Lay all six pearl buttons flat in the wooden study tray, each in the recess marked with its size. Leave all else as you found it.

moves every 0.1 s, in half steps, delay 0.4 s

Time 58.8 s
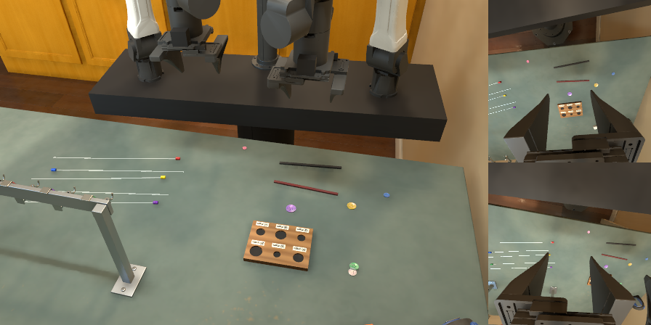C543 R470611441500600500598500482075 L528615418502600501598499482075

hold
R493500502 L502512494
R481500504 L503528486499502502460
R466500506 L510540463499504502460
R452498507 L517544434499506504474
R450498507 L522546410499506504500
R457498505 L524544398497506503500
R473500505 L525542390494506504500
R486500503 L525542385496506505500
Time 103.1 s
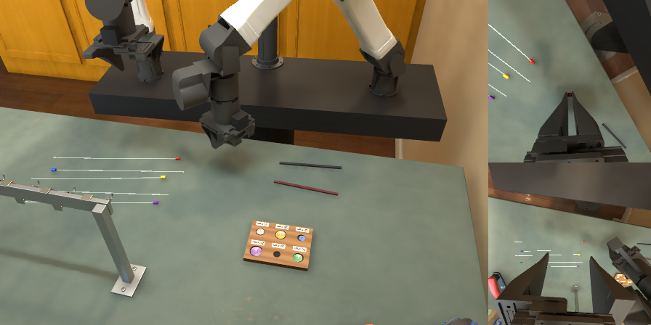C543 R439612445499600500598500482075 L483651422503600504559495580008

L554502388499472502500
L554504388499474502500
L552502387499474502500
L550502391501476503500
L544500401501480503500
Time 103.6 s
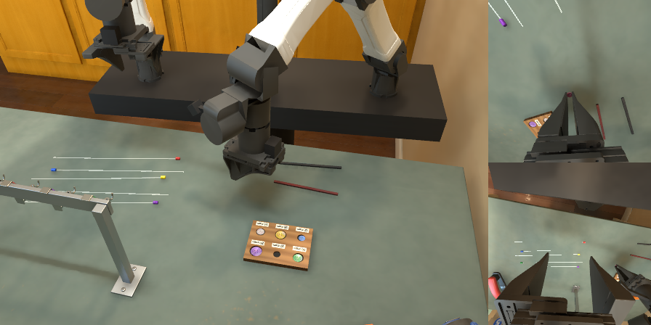C543 R439612445499600500598500482075 L494650395500600503538497593008

L538504412499482502500
L528512427499486502500
L520522443499490502500
L514530463499494502500
L510532480499496502500
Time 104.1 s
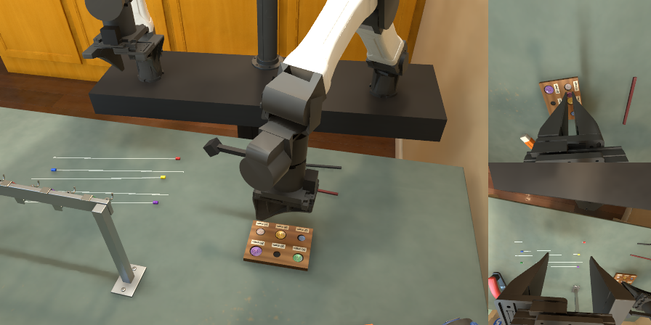C543 R439612445499600500598500482075 L505650370499600502519498598008

L507528492
hold
hold
hold
L502516501502498501500
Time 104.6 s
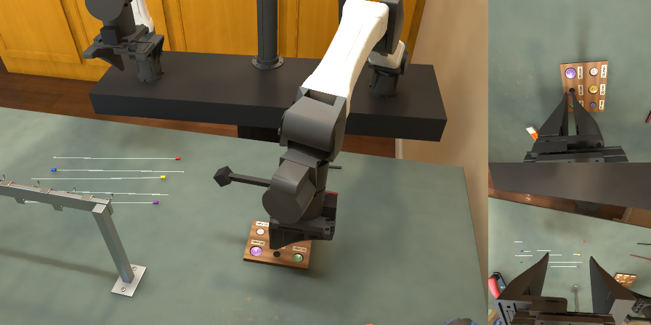C543 R439612445499600500598500482075 L509654360498600500512500599008

L503520499502496501500
L504524501503496499500
L504520501
hold
hold
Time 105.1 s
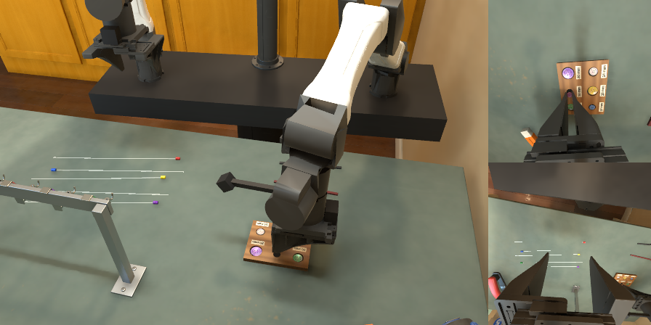C543 R439612445499600500598500482075 L510656360498600500511500599008

hold
L502508501502498501506
hold
hold
L504510501
hold
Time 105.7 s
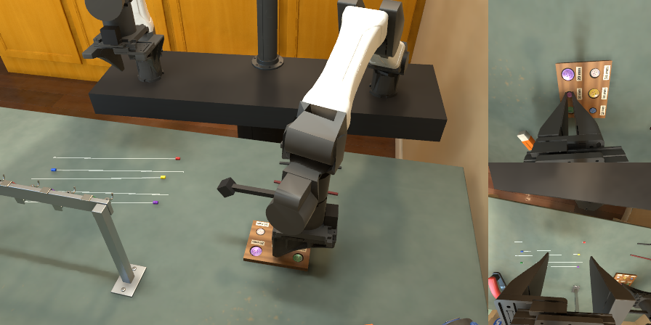C543 R439612445499600500598500482075 L510658360498600501510499599008

hold
L502484501500500500500
L503460503500502500540
L514440518500500500540
L521430534500500500536
L526436544503500499500
L529448547
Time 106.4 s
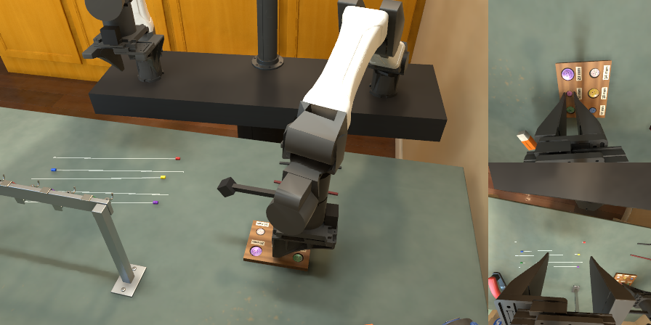C543 R439612445499600500598500482075 L510656361498600502511499599023

L535460554505500498500
L540466558508500497500
L537466555508498497500
L531464548505498498500
L521466534
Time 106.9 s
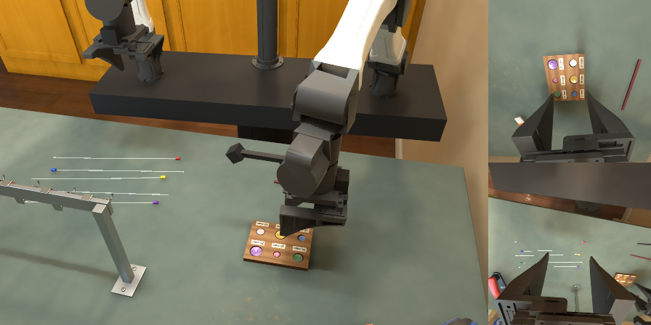C543 R439612445499600500598500482075 L516644370499600503511497599059

L514472520503500499500
L508484512
hold
L502492501
hold
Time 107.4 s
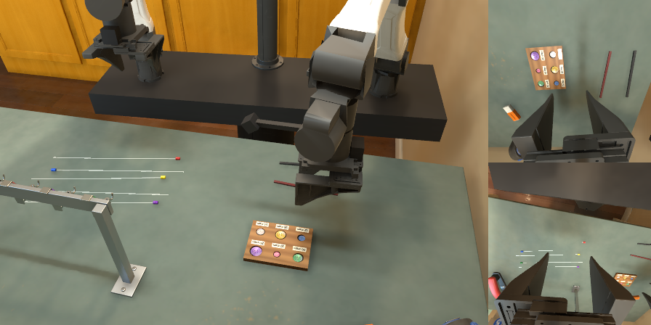C543 R439612445499600500598500482075 L522637379501600506510494599059

hold
hold
hold
hold
hold
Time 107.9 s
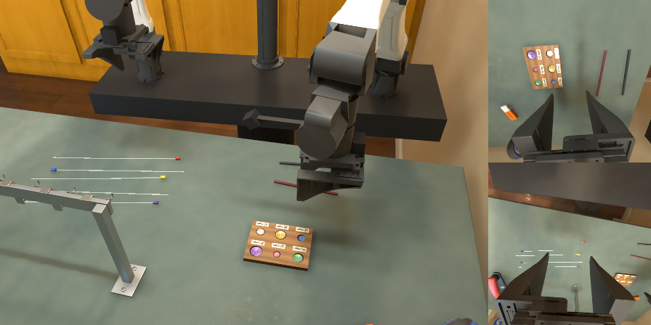C543 R439612445499600500598500482075 L522637380501600508510492599059

hold
hold
hold
hold
hold
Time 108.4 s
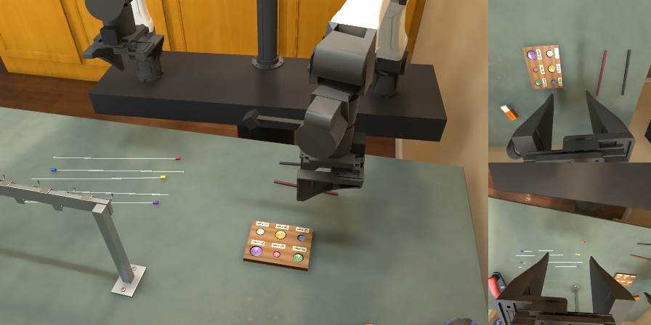C543 R439612445499600500598500482075 L522637380501600508510492599059

done
